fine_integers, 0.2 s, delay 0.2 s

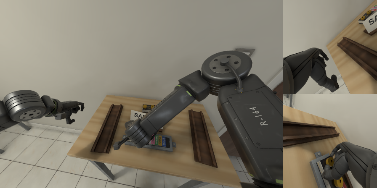R 377 49 40, -1 -1 -100, 93 35 -2, 17, tips 14 18 90, 14 60 92, 6 36 59, -8 34 51, -18 34 46. L 429 298 133, 1 0 -100, -99 17 -1, 33, tips 13 -8 91, 13 -70 93, 6 -37 62, -9 -34 56, -18 -32 49. Base. Camera 138 1 507, 77 -2 -64, -2 -100 0
37738,4942,4034,-17806,-25811,266,1721,1395,1822,9049,1427,6007,9182,568,3598,5853,-786,3371,5138,-1845,3384,4596,42945,29813,13311,-20213,23991,-101,3289,1304,-819,9128,1323,-7044,9273,556,-3692,6182,-855,-3357,5557,-1774,-3227,4945,0,0,0

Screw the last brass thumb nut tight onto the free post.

37876,4757,4069,-7672,-30444,24,1754,1322,1768,9008,1382,6018,9178,568,3662,6177,-844,3426,5473,-1743,3332,4908,43013,29707,13309,-20212,23985,-72,3312,1297,-804,9123,1326,-7041,9278,557,-3693,6192,-861,-3349,5560,-1711,-3234,4864,-7,4,-3
